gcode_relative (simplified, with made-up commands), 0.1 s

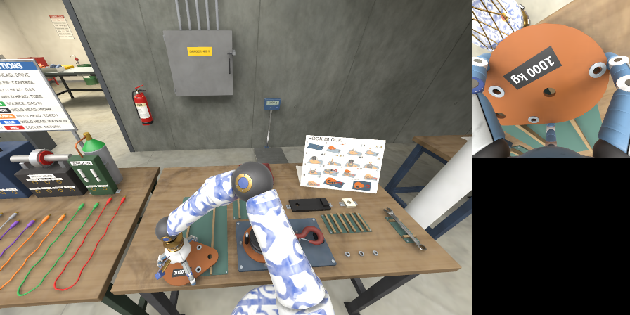R 332 361 -5, 3 0 -100, 80 60 3, 142, tips 0 -91 138, 76 39 140, -76 43 140. Base. Camera 26 150 743, 80 0 -60, -1 -100 0

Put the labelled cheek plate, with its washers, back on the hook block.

G91 G1 X0.8 Y0.7 Z2.9
